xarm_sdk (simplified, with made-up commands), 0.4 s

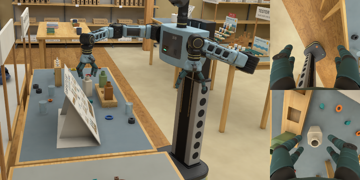R 592 -196 138, 0 0 -100, 100 8 0, 65, tips 19 -41 131, 19 41 131, -19 41 131, -19 -41 131. L 295 410 229, 0 0 -100, 80 -59 0, 112, tips 19 66 131, 19 -66 131, -19 -66 131, -19 66 131. Base. Camera 1271 1475 728, -49 -80 -35, -86 51 5
right.set_servo_cartesian([591.8, -195.8, 138.3, -179.9, 0.1, 94.6])
right.set_gripper_position(497)
right.move_thumb(18.6, -40.7, 130.7)
right.move_index(18.6, 40.8, 131.3)
right.move_middle(-18.6, 41.0, 131.1)
right.move_ring(-18.6, -40.7, 130.9)
left.set_servo_cartesian([295.3, 410.4, 228.8, 179.9, -0.3, 53.5])
left.set_gripper_position(850)
left.move_thumb(18.6, 66.1, 131.0)
left.move_index(18.6, -66.1, 131.1)
left.move_middle(-18.6, -66.1, 131.1)
left.move_ring(-18.6, 66.1, 131.0)
base.move(0.0, 0.0, 0.0)

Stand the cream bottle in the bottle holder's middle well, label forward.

right.set_servo_cartesian([591.8, -195.7, 74.2, -180.0, 0.1, 94.6])
right.set_gripper_position(500)
right.move_thumb(18.6, -40.9, 130.7)
right.move_index(18.6, 40.7, 131.2)
right.move_middle(-18.6, 41.5, 131.1)
right.move_ring(-18.6, -41.0, 130.9)
left.set_servo_cartesian([295.5, 410.1, 228.8, 180.0, -0.3, 53.5])
